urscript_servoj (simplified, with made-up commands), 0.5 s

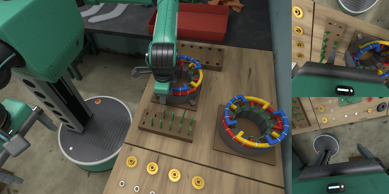R joints 10 124 5 127 -54 83 -147, 372 -397 361, 0 0 -100, 0 -100 0, 110. L joints 87 12 -90 91 -92 90 -93, 560 -44 153, 0 0 -100, -14 99 0, 29. Torso joints 584. Base. Camera 679 -437 729, -26 53 -81, 94 32 -9
right: servoj([0.1772, 2.1565, 0.0873, 2.2132, -0.9413, 1.4415, -2.5694])
right: rq_move(0)
left: servoj([1.5257, 0.2173, -1.5671, 1.5897, -1.6132, 1.5640, -1.6258])
left: rq_move(187)
set_torso([0.584])
set_base([0.000, 0.000, 0.0000])

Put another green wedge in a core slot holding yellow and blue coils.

right: servoj([0.1751, 2.1581, 0.0902, 2.2140, -0.9396, 1.4401, -2.5677])
left: servoj([1.4871, 0.0601, -1.5970, 1.5132, -1.6495, 1.5264, -1.6678])
set_base([0.000, 0.000, -0.0003])
